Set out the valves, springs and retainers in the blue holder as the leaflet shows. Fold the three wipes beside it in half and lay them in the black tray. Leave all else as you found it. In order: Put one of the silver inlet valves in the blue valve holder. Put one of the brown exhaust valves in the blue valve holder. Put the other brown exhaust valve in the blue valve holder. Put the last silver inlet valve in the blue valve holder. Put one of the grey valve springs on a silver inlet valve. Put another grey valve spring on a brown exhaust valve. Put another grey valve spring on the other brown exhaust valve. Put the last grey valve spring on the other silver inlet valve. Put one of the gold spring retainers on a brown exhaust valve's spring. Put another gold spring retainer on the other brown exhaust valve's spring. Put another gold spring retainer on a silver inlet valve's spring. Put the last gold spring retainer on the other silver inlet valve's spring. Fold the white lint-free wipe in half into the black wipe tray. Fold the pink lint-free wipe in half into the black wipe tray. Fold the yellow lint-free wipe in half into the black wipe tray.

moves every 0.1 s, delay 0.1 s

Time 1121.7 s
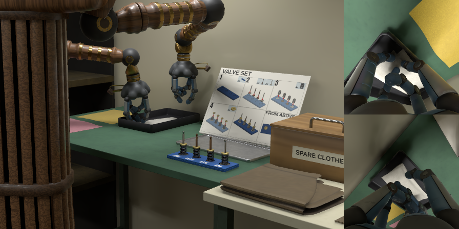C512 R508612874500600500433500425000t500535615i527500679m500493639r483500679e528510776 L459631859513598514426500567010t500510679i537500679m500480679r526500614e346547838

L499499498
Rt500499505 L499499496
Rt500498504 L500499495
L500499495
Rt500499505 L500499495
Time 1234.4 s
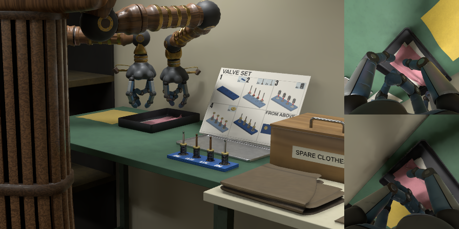C512 R498619888504599517434515426000t500535615i532500679m500493640r483500679e524515783 L460611848500600501426500567030t500517679i537500679m500468679r526500614e354536838

R490510509505500498500t500498504 L480499513
R495510504 L480499513
R498510500t500499505 L480499514e487498505
R500511498501500500500t500500506 L480499513
R501511498t500500507 L480499513
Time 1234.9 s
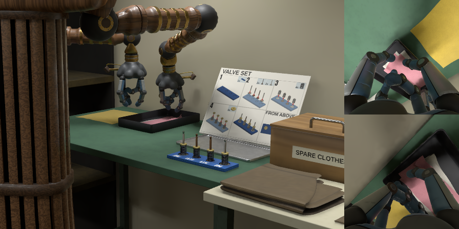C512 R495625892506597522435520427000t500535614i532500679m500493639r483500679e523518785 L450611855500600500426500567030t500517679i537500679m500468679r526500614e346536841

R501510497 L480499513
R502507495e499505501 L480500514
R504504494t500499507 L480500513
R506500493t500499505 L480501512
R507499492t500498504 L480503512
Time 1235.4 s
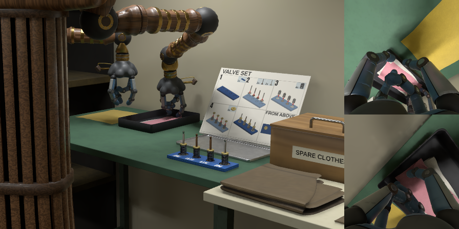C512 R497631890506597522435521427000t500535615i532500679m500493640r483500679e525521783 L438611864500600500426500567030t500517679i537500679m500468679r526500614e334536844

R507498493 L482502512
R506499493t500499505 L483502511
R506499493t500500506 L484503510
R506498493t500500507 L484503510
R506498493 L485504509
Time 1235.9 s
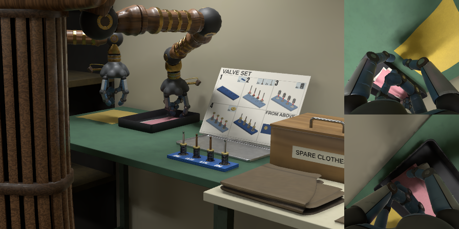C512 R501630887506597523435521427000t500535615i532500679m500493639r483500679e527521779 L429614871500600500426500567030t500517679i537500679m500468679r526500614e327537845

R506499493t500499507 L485504509e495501502
R506499493e502500497 L485505510e495500502
R506498493t500499505 L485505510
R504494494t500499504 L485505509
R503491494 L485506508
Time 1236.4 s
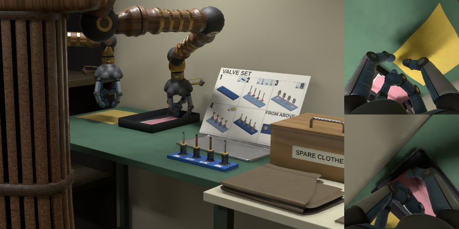C512 R505630883506597523435521427000t500535615i532500679m500493640r483500679e529519775 L421617877500600500426500567030t500517679i537500679m500468679r526500614e321538845

R501485496t500499505 L485506508
R500481497t500499506 L485506509
R499480497t500499507 L486506510
R499480497e499489501 L486506509
R499480498 L485506508
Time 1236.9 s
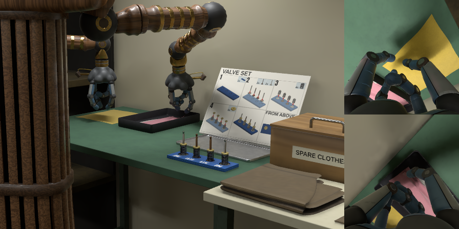C512 R506623882506597523435521427000t500535615i532500679m500493639r483500679e531515773 L415620882500600500426500567030t500517679i537500679m500468679r526500614e317540845

R499480498 L486506507
R499484498t500499505 L489505506
R499488498t500499504 L492503504
R499494498
R499497499t500499505 L498499500
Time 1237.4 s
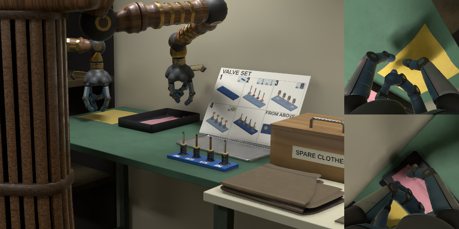C512 R506614881506597523435521427000t500535615i532500679m500493640r483500679e531509771 L409624886500600500426500567030t500517679i537500679m500468679r526500614e312542845

Rt500499506
Rt500500507
hold
R499499499
hold
Rt500499505
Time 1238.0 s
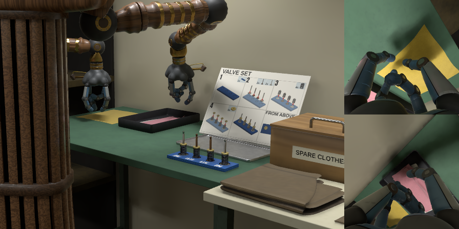C512 R506613881506597523435521427000t500535615i532500679m500493640r483500679e531509771 L408624887500600500426500567030t500517679i537500679m500468679r526500614e312542845

Rt500498504m500494490
hold
R495498501t500499505 L499500499
R491498504499500500500t500499506m500494490
R484499509497500501500t500500507 L499500499
R476499513496500501500e484505528 L499500499
R472499516495500501500e479503534 L499501499
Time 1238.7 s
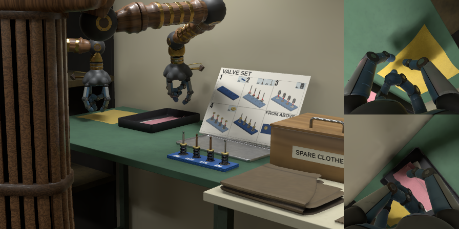C512 R502613883505598520435519427000t500535615i532500679m500493639r483500679e529510775 L408624887500600500426500567030t500517679i537500679m500468679r526500614e312542845

R470498517495500501500t500499507
R470498517495501501500t500498505m500494491 L499500498
R470499517495501501500 L500500498
R470499517495500501500e473507532 L500500499
R470499517495500501500 L499500499
